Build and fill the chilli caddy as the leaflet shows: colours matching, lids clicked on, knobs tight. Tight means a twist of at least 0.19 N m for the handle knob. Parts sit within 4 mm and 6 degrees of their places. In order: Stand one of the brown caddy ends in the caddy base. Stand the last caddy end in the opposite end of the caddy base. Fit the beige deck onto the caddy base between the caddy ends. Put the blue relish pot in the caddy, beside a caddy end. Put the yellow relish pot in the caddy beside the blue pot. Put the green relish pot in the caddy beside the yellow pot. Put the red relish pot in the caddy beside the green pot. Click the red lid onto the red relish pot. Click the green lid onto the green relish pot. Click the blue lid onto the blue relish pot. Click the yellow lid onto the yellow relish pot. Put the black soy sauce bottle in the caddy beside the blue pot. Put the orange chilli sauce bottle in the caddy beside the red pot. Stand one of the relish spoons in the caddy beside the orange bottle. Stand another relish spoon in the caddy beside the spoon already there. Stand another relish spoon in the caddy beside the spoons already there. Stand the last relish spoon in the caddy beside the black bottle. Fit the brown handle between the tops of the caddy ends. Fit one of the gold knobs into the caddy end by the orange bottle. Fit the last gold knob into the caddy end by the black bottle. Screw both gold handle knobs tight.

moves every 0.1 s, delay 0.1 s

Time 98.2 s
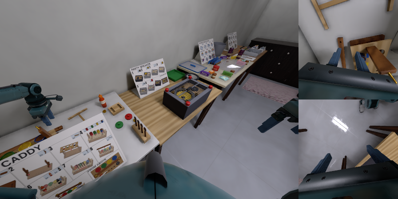C542 R615582296500600500400500504110e629519223 L356622338489599488536493407044e374539276

L562507523501513496500
L564507520501513496500
L565507517501513497500e516499519
L565506515501513497500e518499520
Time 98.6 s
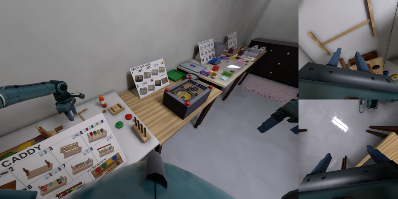C542 R615582296500600500400500504110e629519223 L383626348492599491516492402044e380541284

L566506513501513497500e520502521
L566507512501513497500e522502520
L565507512502513497500e525504522
L565506512502513497500e528505522
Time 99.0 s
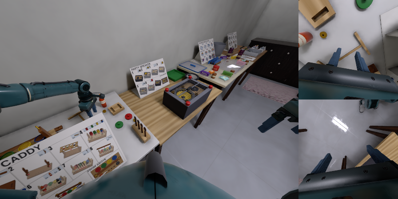C542 R615582296500600500400500504110e629519223 L414628354495600494494494400044e391541296

L566507512502513497500e533508524
L565507514502513497500e537507523
L564509516502513497500e542511523
L561509516502513498500e544513520
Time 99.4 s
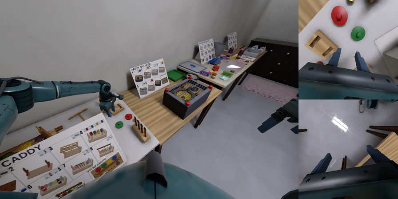C542 R615582296500600500400500504110e629519223 L438631358498600497478496403044e402544303

L548510513501511498500e538512514
L533508511501507499500
L516506506501503499500
hold
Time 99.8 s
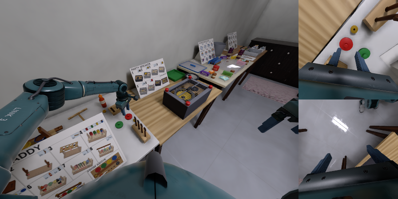C542 R615582296500600500400500504110e629519223 L460635364500600498462499407044e420549310

hold
hold
hold
L498512502
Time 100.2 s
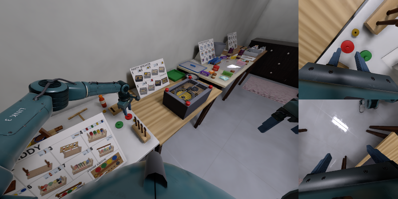C542 R615582296500600500400500504110e629519223 L460636364501600499462499407044e420549310

L497524504501501501500
L498528502
L500522501
L500513500
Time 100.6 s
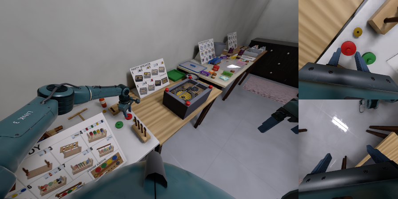C542 R615582296500600500400500504110e629519222 L460643365500600499461499408044e423554309

L500505500
hold
L500500500500500500460
L500500500500500500460
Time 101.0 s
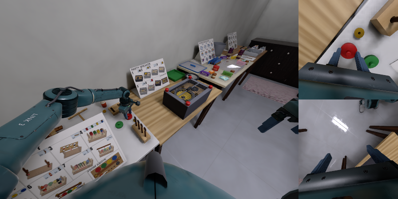C542 R615582296500600500400500504110e629519223 L460647365500600500461500408044e424556309

L500500500500500500460
hold
hold
hold
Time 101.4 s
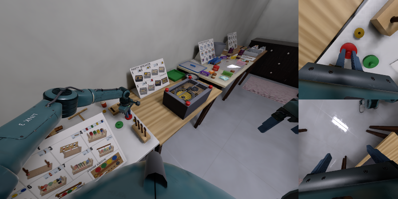C542 R615582296500600500400500504110e629519223 L460647365500600500461500408015e424557309

hold
hold
L498486499
L493472498
L479461494500502500500e468471496
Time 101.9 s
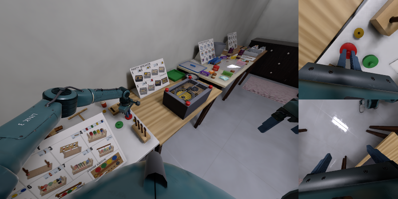C542 R615582296500600500400500504110e629519222 L459643365500600500461500408013e420553309

L465459488499504500500e458468490
L452463486499505499500e451472482
L444473485499506499500e451481476
L438482485499506500500e454487472
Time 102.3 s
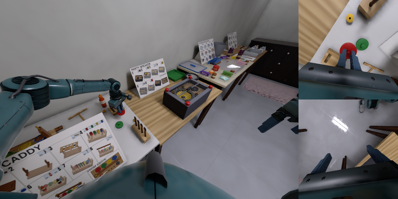C542 R615582296500600500400500504110e629519223 L443627361500600500456500410013e401542303

L436488486499506501500e461490473
L436492487500507500500
L436495488500507500500
L435495489500506500500
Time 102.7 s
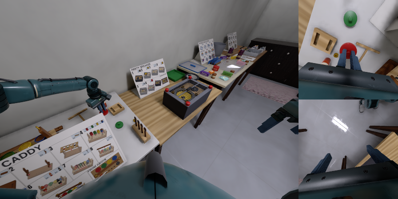C542 R615582296500600500400500504110e629519223 L416622355501600500447500415013e385539290

L435496488499506501500
L436496487500507500500e480498476
L436496486500507500500e483497477
L436495484500506501500
